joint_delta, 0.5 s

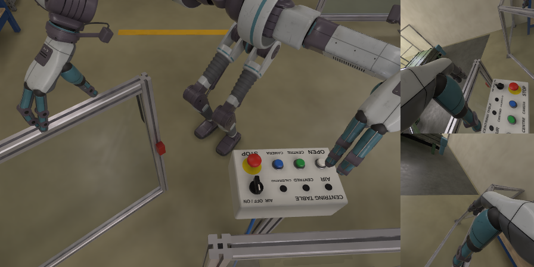R joints 142 21 -81 91 -111 90 -111, 818 75 1090, 1 1 -100, 100 0 1, 119, tips 21 -14 152, 30 130 154, 6 130 155. L joints -40 83 122 105 95 -97 8, 504 631 1178, 1 1 -100, -100 3 -1, 116, tips 21 11 153, 30 -126 155, 6 -127 154. Torso joints 270. Camera 928 590 1613, -44 -36 -83, -67 74 3

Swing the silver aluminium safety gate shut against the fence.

R471639526725492499604500 L489477413582530667366461t500478500i500521500m500521500
